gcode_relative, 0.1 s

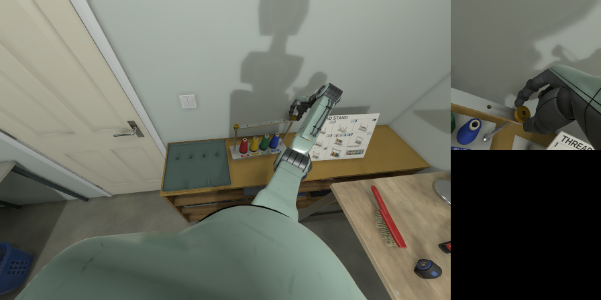R 869 -63 284, 2 3 -100, 94 35 3, 1, tips 3 42 148, 37 72 150, 8 54 84, -13 51 74. Base. Head 24 54. Camera 97 30 865, 54 24 -81, 41 -91 0

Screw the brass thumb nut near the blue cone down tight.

G91 G1 X0.0 Y0.0 Z0.0 A0.0 B0.0 C0.0 S0.0
M100 (thumb) 1.4 -0.5 0.0
M100 (index) -2.0 1.5 0.5
